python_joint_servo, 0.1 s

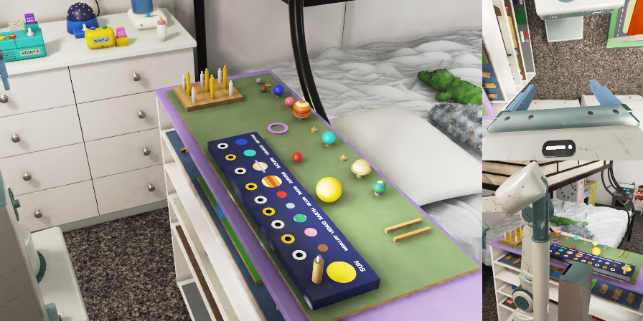R joints 1 -12 -6 116 -1 76 -6, 367 -41 260, 0 0 -100, 0 100 0, 110. Torso joints 543. Base. Camera -814 -109 754, 75 -36 -56, -44 -90 -1
arm.servo_j([0.015, -0.205, -0.099, 2.016, -0.021, 1.329, -0.107])
arm.gripper.move(0.110)
torso.move(0.543)
base.move(0.000, 0.000, 0.000)

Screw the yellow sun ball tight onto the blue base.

arm.servo_j([0.015, -0.204, -0.099, 2.015, -0.021, 1.330, -0.108])
base.move(0.011, 0.000, -0.060)
